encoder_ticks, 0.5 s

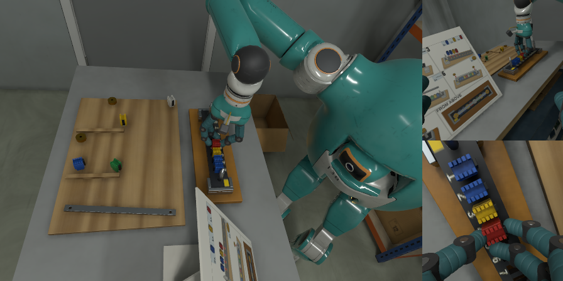R joints 90 109 -51 142 -77 85 -60, 344 -313 915, 9 -6 -99, 48 -87 9, 8, tips 0 -14 145, 12 19 147, -12 4 141. L joints 47 50 22 123 -63 77 -132, 419 159 1069, 15 -97 -20, -96 -9 -28, 126, tips 0 75 145, 12 -74 147, -12 -74 147. Torso joints 379. Base. Camera 716 -93 1439, -53 -34 -78, -68 72 15
3071,3291,1470,3667,1173,3011,1370,8,0,-14,145,12,19,147,-12,4,141,2583,2617,2304,3453,1327,2927,544,126,0,75,145,12,-74,147,-12,-74,147,379,0,0,2048

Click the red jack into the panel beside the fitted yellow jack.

3041,3285,1449,3670,1132,2982,1373,0,0,-2,140,12,-2,139,-12,4,141,2587,2618,2300,3451,1325,2926,544,126,0,75,145,12,-74,147,-12,-74,147,379,0,0,2048
